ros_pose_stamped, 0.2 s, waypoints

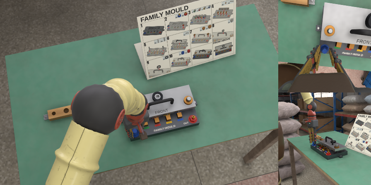R 275 -390 68, 0 1 -100, -17 -98 -1, 31. Base. Camera -99 -149 1433, 33 -23 -91, -56 -83 1
pose: {position: {x: 0.2752, y: -0.3898, z: 0.0678}, orientation: {x: -0.996, y: 0.087, z: -0.001, w: 0.003}}
gripper: {position: 0.0307}
base: {forward: 0.0000, left: 0.0000, turn_left: 0.000}

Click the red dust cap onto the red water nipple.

pose: {position: {x: 0.2776, y: -0.3907, z: 0.0900}, orientation: {x: -0.996, y: 0.086, z: -0.001, w: 0.001}}
gripper: {position: 0.0417}
base: {forward: 0.0005, left: -0.0006, turn_left: 0.000}
